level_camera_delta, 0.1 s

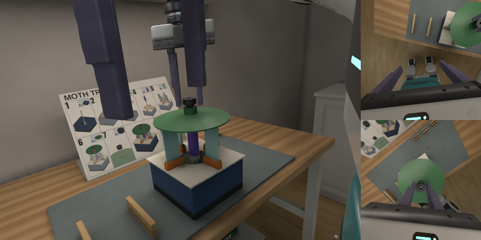R 10 111 495, 0 100 0, 100 0 -10, 39. L -18 35 227, 0 100 0, 52 0 85, 128. Camera 364, -3 30 95, 100 10 0

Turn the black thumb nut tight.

R500501500500446500500 L500500500
